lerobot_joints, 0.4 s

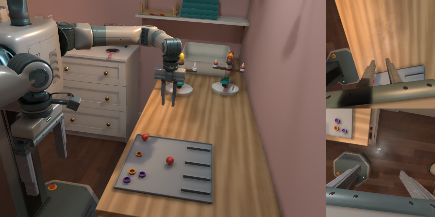R joints 107 86 -87 140 -74 102 -124, 343 -410 227, 0 0 -100, 0 -100 0, 128. L joints 84 44 -81 112 -92 96 -26, 563 219 135, 0 1 -100, 100 -5 0, 35. Torso joints 634. Base. Camera 685 -894 698, -11 88 -47, 99 16 5
{"right_j1.pos": 107.4, "right_j2.pos": 85.7, "right_j3.pos": -87.5, "right_j4.pos": 140.2, "right_j5.pos": -73.7, "right_j6.pos": 101.6, "right_j7.pos": -123.8, "right_grip.pos": 100, "left_j1.pos": 84.5, "left_j2.pos": 44.0, "left_j3.pos": -81.4, "left_j4.pos": 111.7, "left_j5.pos": -92.5, "left_j6.pos": 96.2, "left_j7.pos": -25.7, "left_grip.pos": 27, "t1.pos": 634.0, "forward.pos": 0.0, "left.pos": 0.0, "turn_left.pos": 0.0}

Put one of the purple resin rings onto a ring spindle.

{"right_j1.pos": 107.4, "right_j2.pos": 85.7, "right_j3.pos": -87.5, "right_j4.pos": 140.2, "right_j5.pos": -73.7, "right_j6.pos": 101.6, "right_j7.pos": -123.8, "right_grip.pos": 100, "left_j1.pos": 83.8, "left_j2.pos": 31.1, "left_j3.pos": -83.3, "left_j4.pos": 112.7, "left_j5.pos": -93.8, "left_j6.pos": 95.3, "left_j7.pos": -11.3, "left_grip.pos": 27, "t1.pos": 634.2, "forward.pos": 0.0, "left.pos": 0.0, "turn_left.pos": 0.0}
